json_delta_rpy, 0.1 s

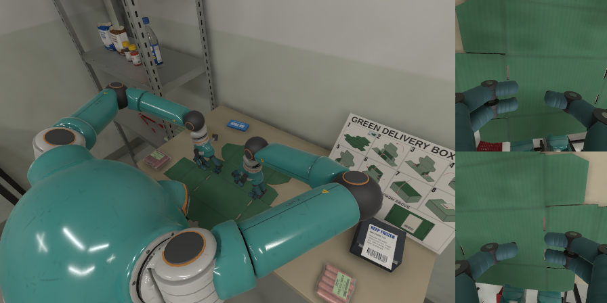R 409 -69 859, 1 18 -98, -2 -98 -18, 30, tips 0 -24 130, 12 23 131, -12 23 131. L 408 104 854, 0 -17 -99, 0 -99 17, 30, tips 0 24 129, 12 -23 131, -12 -23 131. Base. Camera -14 -390 1573, 53 49 -70, 63 -78 -7

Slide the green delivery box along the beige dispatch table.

{"right": {"position": {"x": -0.8, "y": 1.6, "z": -7.6}, "rotation": {"roll": 0.0, "pitch": 0.0, "yaw": 0.3}}, "left": {"position": {"x": -0.5, "y": 1.0, "z": -6.7}}}
